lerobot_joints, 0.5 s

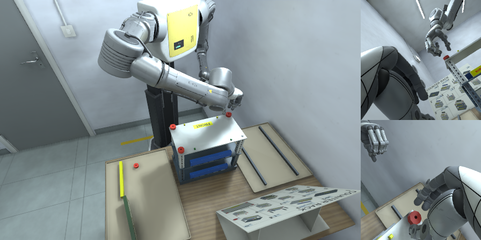R joints 88 67 -106 106 -50 31 123, 527 -137 301, 0 0 -100, 11 99 0, 34, tips 14 26 134, 26 76 135, 7 76 135, -11 43 71. L joints -26 30 -44 123 28 21 -25, 370 81 162, 74 -52 -42, -34 24 -91, 19, tips 12 -8 134, 22 -42 120, 5 -43 116, -11 -41 115. Torso joints 932. Base. Camera 825 -733 871, -50 50 -71, 72 70 -2
{"right_j1.pos": 87.8, "right_j2.pos": 67.2, "right_j3.pos": -106.4, "right_j4.pos": 106.0, "right_j5.pos": -49.8, "right_j6.pos": 31.3, "right_j7.pos": 122.8, "right_grip.pos": 33, "right_thumb_x.pos": 14.5, "right_thumb_y.pos": 25.5, "right_thumb_z.pos": 133.9, "right_index_x.pos": 25.8, "right_index_y.pos": 75.5, "right_index_z.pos": 135.5, "right_middle_x.pos": 6.7, "right_middle_y.pos": 76.0, "right_middle_z.pos": 135.4, "right_ring_x.pos": -10.7, "right_ring_y.pos": 43.3, "right_ring_z.pos": 71.3, "left_j1.pos": -26.2, "left_j2.pos": 30.4, "left_j3.pos": -44.1, "left_j4.pos": 122.8, "left_j5.pos": 27.7, "left_j6.pos": 21.3, "left_j7.pos": -25.3, "left_grip.pos": 18, "left_thumb_x.pos": 11.6, "left_thumb_y.pos": -7.9, "left_thumb_z.pos": 133.6, "left_index_x.pos": 21.7, "left_index_y.pos": -41.9, "left_index_z.pos": 119.7, "left_middle_x.pos": 5.4, "left_middle_y.pos": -43.4, "left_middle_z.pos": 116.2, "left_ring_x.pos": -11.0, "left_ring_y.pos": -41.1, "left_ring_z.pos": 115.2, "t1.pos": 932.4, "forward.pos": 0.0, "left.pos": 0.0, "turn_left.pos": 0.0}

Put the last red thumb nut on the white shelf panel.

{"right_j1.pos": 90.0, "right_j2.pos": 82.9, "right_j3.pos": -109.7, "right_j4.pos": 118.3, "right_j5.pos": -54.9, "right_j6.pos": 38.0, "right_j7.pos": 120.1, "right_grip.pos": 33, "right_thumb_x.pos": 14.4, "right_thumb_y.pos": 25.7, "right_thumb_z.pos": 133.9, "right_index_x.pos": 25.8, "right_index_y.pos": 75.4, "right_index_z.pos": 135.5, "right_middle_x.pos": 7.1, "right_middle_y.pos": 76.3, "right_middle_z.pos": 135.2, "right_ring_x.pos": -10.7, "right_ring_y.pos": 43.3, "right_ring_z.pos": 71.1, "left_j1.pos": -26.1, "left_j2.pos": 30.4, "left_j3.pos": -44.1, "left_j4.pos": 122.8, "left_j5.pos": 27.8, "left_j6.pos": 21.2, "left_j7.pos": -25.3, "left_grip.pos": 18, "left_thumb_x.pos": 11.3, "left_thumb_y.pos": -7.8, "left_thumb_z.pos": 133.5, "left_index_x.pos": 21.5, "left_index_y.pos": -41.6, "left_index_z.pos": 119.9, "left_middle_x.pos": 5.4, "left_middle_y.pos": -43.3, "left_middle_z.pos": 116.1, "left_ring_x.pos": -11.0, "left_ring_y.pos": -41.0, "left_ring_z.pos": 115.2, "t1.pos": 932.4, "forward.pos": 0.0, "left.pos": 0.0, "turn_left.pos": 0.0}
